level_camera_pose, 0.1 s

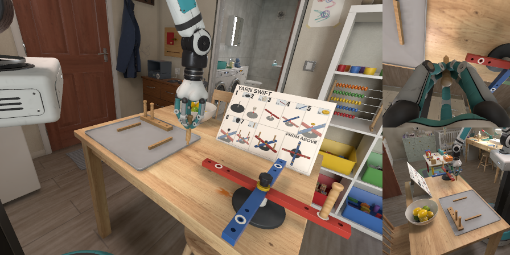R 12 242 587, 0 100 0, 16 0 -99, 11, tips 0 -13 147, 12 -4 147, 8 11 146, -8 11 147, -13 -4 146. Base. Camera 1175, 3 40 92, 100 -8 0
R503561397500600500516500401011t500500500i500500500m500500500r500500500l500500500 B500500500

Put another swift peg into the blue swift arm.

R508560385500600500516500401000t500516491i477508484m488480484r515480484l520506487
